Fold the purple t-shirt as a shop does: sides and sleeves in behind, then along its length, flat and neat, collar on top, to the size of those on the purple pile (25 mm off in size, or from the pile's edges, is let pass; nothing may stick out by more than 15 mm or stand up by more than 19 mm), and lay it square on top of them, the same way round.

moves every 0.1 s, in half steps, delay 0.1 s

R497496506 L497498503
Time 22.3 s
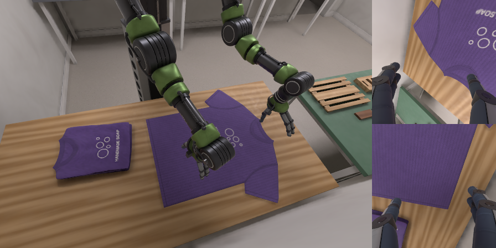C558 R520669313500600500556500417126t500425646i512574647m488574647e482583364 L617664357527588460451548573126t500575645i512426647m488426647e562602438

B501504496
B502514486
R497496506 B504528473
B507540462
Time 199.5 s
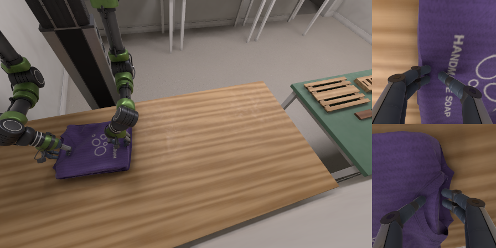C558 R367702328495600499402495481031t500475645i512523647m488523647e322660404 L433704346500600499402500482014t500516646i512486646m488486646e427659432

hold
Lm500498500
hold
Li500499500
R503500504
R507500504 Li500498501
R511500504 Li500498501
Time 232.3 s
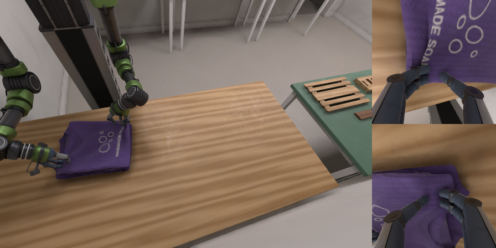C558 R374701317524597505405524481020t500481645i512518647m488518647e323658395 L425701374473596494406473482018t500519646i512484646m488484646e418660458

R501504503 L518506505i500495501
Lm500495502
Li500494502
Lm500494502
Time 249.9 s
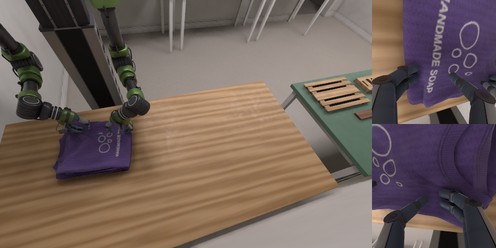C558 R382700362524597505405524481021t500481645i512518647m488519647e309659430 L428700361473596495406472482059t500539646i512462647m488462646e424660445

R496470516i500499500m500499500
R488478525
R480490528
R475500527
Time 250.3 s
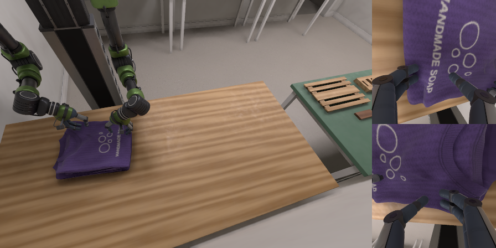C558 R381696365524597505405524481021t500481645i512518647m488519647e308659432 L428700361473596495406472482059t500539646i512462647m488462646e424660445

R478512520
R484524512
R491528504
R496526503
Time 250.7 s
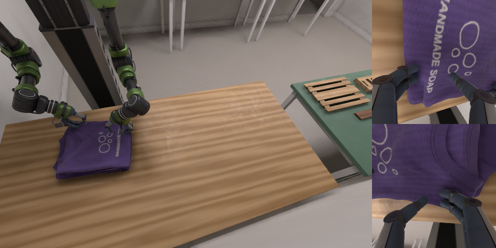C558 R378699368524597505405524481021t500481645i512518647m488518647e305657437 L428700361473596495406472482059t500539646i512462647m488462646e424660445

R497518501
R496508500 L499500502
R493502496
R490500494
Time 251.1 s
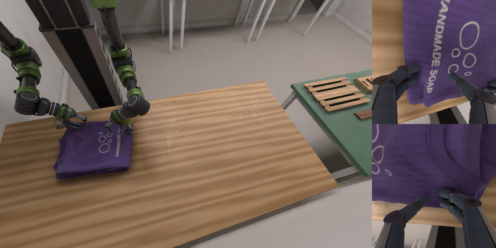C558 R377701368524597505405524481020t500481645i512517647m488517646e305657437 L428700361473596495406472482059t500539646i512462647m488462646e424660445

R488500493i500501500
R487500495 Lm500499501
R487500495
R485500494
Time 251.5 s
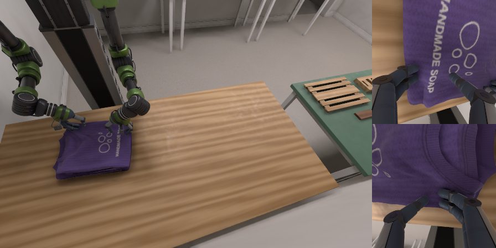C558 R375701366524597505405524481019t500481645i512517646m488517646e306657437 L428700361473596495406472482060t500539646i512462647m488462647e424660445

R488500493i500502501m500502501 Lm500499500
R491500495m500503501
R495500497
R496500500i500502501
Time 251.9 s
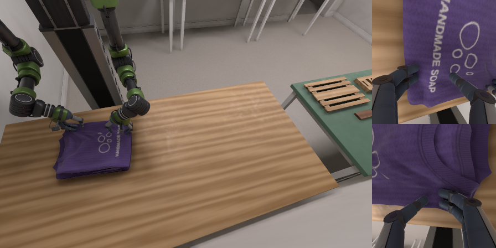C558 R373701365524597505405524481019t500481645i512517647m488517646e307657437 L428700361473596495406472482059t500539646i512462647m488462647e424660445

Rm500504501
Ri500503500
hold
Rm500504501
hold
Ri500502501m500504501
Rm500504501
Lm500499500
Rm500504501 Lm500499499
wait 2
Rm500504501 Lm500498500
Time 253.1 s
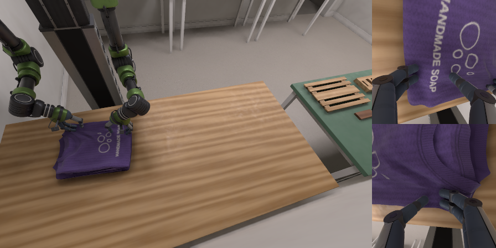C558 R373701365524597505405524481021t500481645i512518647m488518646e307658437 L428700361473596495406472482060t500539646i512462647m488462646e424660445

hold
hold
hold
hold
Lm500499501
hold
hold
Ri500501501
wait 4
Lm500499500
Lm500499500
Lm500499500
Lm500499500
Ri500502500 Lm500500499
Lm500501500
Lm500500501
Lm500500501
Li500499501
hold
Lm500499500
Li500499500
hold
hold
hold
L499494502m500499500
Rm500504502 L499486502498500499500m500499499
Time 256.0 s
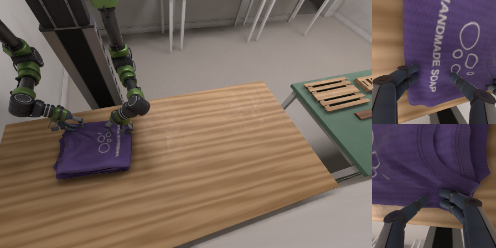C558 R373701365524597505405524481021t500481645i512518646m488518647e307658437 L428700361473596495406472482060t500539646i512462647m488462647e424660445

L498476503494500499500i500499499
R499502502 L498470503492500498500
L498470503494500499500i500501500m500501500
Rm500503501 L499476502496500500500m500501500
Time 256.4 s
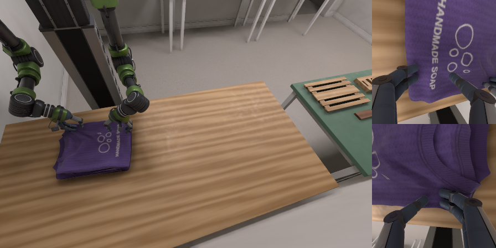C558 R373702365524597505405524481021t500481645i512518647m488518647e307658437 L428696361474596491405473483060t500539646i512461646m488461646e424660446

R496502500 L499486502
R494502499
R492502498m500504500
R490500497i500502501
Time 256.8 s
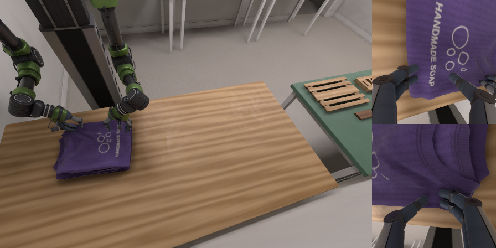C558 R373702365524597505405524481020t500481645i512518646m488518647e308658437 L428694361474596490405472483059t500539646i512462647m488462646e424660447

R489500496
R487500495
R487502495
R487502495
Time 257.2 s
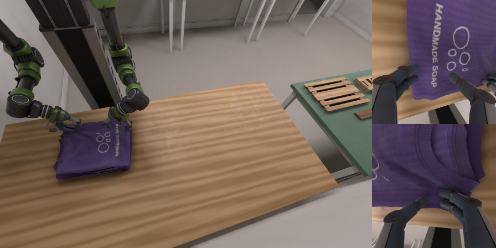C558 R371702364524597505405524481020t500481645i512518647m488518646e309658438 L428694361474596490405472484059t500539646i512462647m488462646e424660447

R489500496
R490500497i500503501
hold
Rm500504502
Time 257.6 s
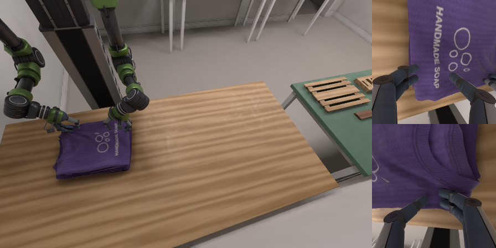C558 R369702363524597505405524481020t500481645i512517647m488518646e309658438 L428694361474596490405472484059t500539646i512462647m488462646e424660447

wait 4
Ri500504501
hold
hold
R499486502
R499472497m500504501
R504458481
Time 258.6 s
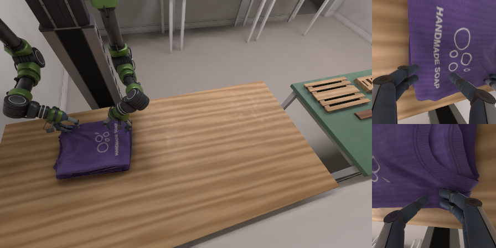C558 R369700363524597505405524482022t500481645i512519647m488519647e309658438 L428694361474596490405472484059t500539646i512462647m488462646e424660447

R509454464i500499500m500501500 L499498502
R517462445i500498499m500498499
R521474434i500497499m500497499
R523484426
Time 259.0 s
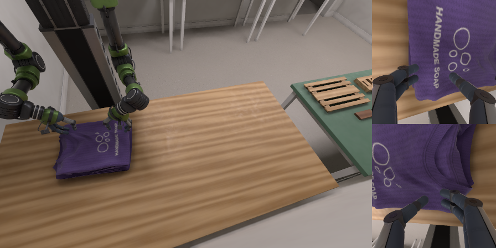C558 R372693354524597505405524481022t500481645i512519647m488520647e313660427 L428694361474596490405472484059t500539646i512462647m488462646e424660447

R524488424
R524492424
R525494427
R525496427
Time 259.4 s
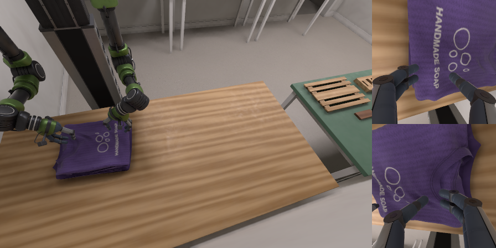C558 R376691340524597505405524481021t500481645i512518647m488519647e318660413 L428694361474596490405472484059t500539646i512462647m488462646e424660447

R528500426
R528502426
R529504427
R529508427
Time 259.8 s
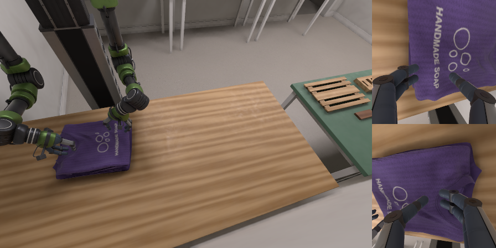C558 R382692326524597505405524481021t500481645i512518647m488519647e323659399 L428694361474596490405472484059t500539646i512462647m488462646e424660447

R528512429
R526526437
R522536448
R513542468
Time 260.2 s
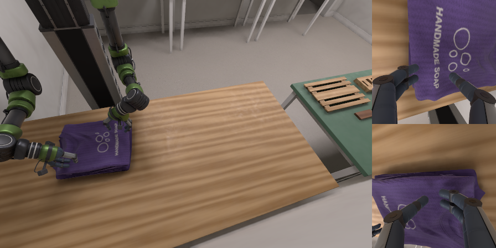C558 R386695315524597505405524481021t500481645i512518647m488519647e327656390 L428694361474596490405472484059t500539646i512462647m488462646e424660447

R504538484
R498526495
R496510495
R491502495
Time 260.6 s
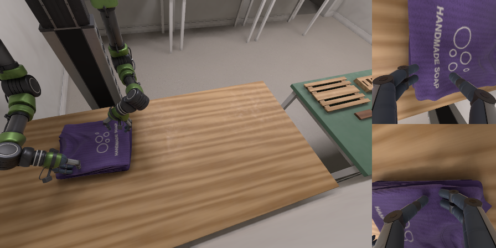C558 R387702311524597505405524481021t500481645i512518646m488518647e328655387 L428694361474596490405472484059t500539646i512462647m488462646e423660447

R489500491
R487500490
R487500490
R490500494i500501500
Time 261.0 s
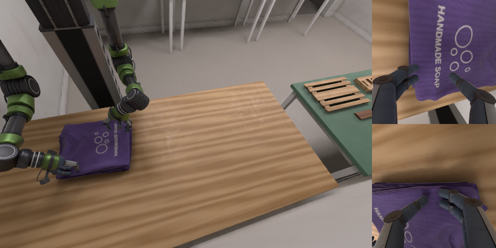C558 R385702309524597505405524482020t500481645i512517646m488517646e328655385 L428694361474596490405472484059t500539646i512462647m488462646e424660447

R491500495i500502501
hold
Rm500503501
hold
